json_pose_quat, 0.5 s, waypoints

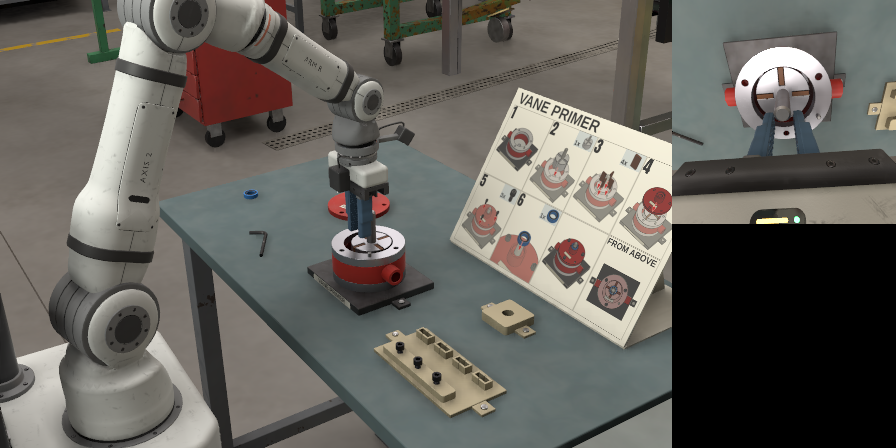R 512 123 960, -1 0 -100, 5 -100 0, 22. Camera -119 -1048 1632, 40 80 -45, 88 -47 -4
{"arm": {"position": [0.512, 0.123, 0.960], "rotation": [0.001, 1.000, 0.026, -0.003], "gripper": 0.022}}

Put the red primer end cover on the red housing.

{"arm": {"position": [0.552, 0.195, 1.006], "gripper": 0.058}}
